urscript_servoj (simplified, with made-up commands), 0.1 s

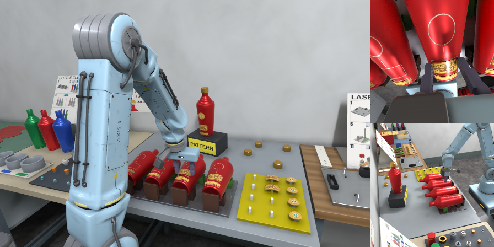R joints 16 11 13 130 -14 40 -10, 426 -25 91, 9 0 -100, -1 -100 0, 45. Torso joints 375. Base. Camera -189 -294 500, 88 33 -34, 32 -94 -8
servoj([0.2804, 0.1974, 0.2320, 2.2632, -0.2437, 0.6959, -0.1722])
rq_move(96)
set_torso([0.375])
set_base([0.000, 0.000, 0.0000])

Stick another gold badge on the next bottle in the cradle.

servoj([0.2790, 0.2014, 0.2309, 2.2658, -0.2437, 0.6884, -0.1680])
rq_move(42)
